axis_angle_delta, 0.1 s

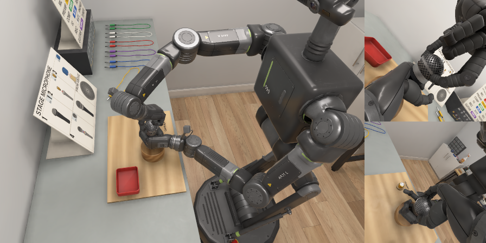R 483 -76 184, 0 0 -100, -82 -57 0, 47, tips 14 16 124, 24 78 125, 6 77 125, -10 41 57, -21 41 52. L 516 -131 129, 50 -86 6, -86 -50 0, 6, tips 15 -16 124, 17 -36 89, 5 -38 71, -10 -34 65, -20 -32 64. Base. Camera 525 588 951, -16 -65 -74, -98 18 5

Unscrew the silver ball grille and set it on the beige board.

right position: 0.1 -0.1 0.1; rotation: 0.00 0.00 1.00 31.5; gripper: 3.2; thumb: 0.2 2.1 -0.4; index: -0.1 -1.2 -0.2; middle: 0.0 -1.0 -0.3; ring: 0.0 0.0 0.0; little: 0.0 0.1 -0.1
left position: 0.0 0.0 0.0; rotation: 0.73 -0.38 -0.58 0.2; gripper: 0.8; thumb: 0.0 0.0 0.0; index: 0.0 -0.1 -0.1; middle: 0.0 -0.3 -0.7; ring: -0.1 -0.3 -0.6; little: 0.2 0.0 0.0
base: 0.0 0.0 0.0
